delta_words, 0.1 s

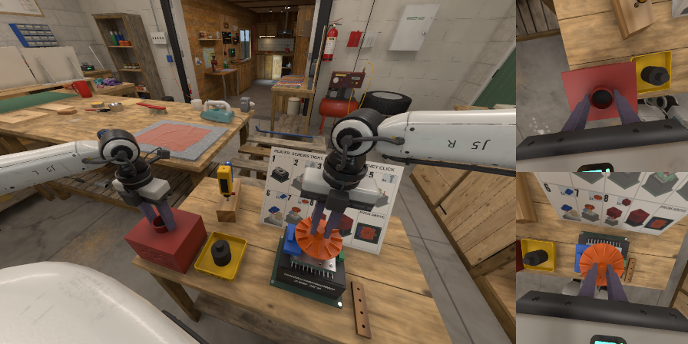R 154 372 247, 0 100 0, 95 0 -30, 21. L -287 437 316, 0 100 0, 96 0 -29, 54. Base. Camera 576, 0 61 79, 100 0 0

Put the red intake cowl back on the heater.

R left 1 up 3 tipaway 0 close 21 L down 1 away 1 close 10
